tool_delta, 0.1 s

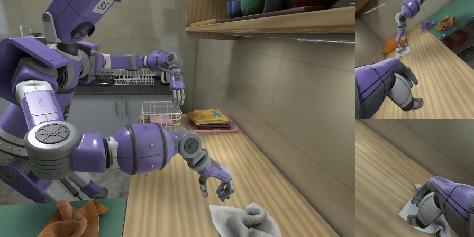R 126 453 503, -1 100 3, 99 1 16, 28, tips 15 26 124, 21 68 125, 4 69 125, -13 69 122. L -3 328 1005, 0 100 0, -23 0 97, 35, tips 15 -22 124, 21 -72 125, 4 -72 125, -13 -72 122. Base. Camera 528, 1 38 92, 100 -4 0

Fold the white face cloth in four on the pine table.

R494517524499498514500t500500500i500500500m500500500r500500500 L496468503501500498500t500500500i499500500m500499500r500500501 B500500500
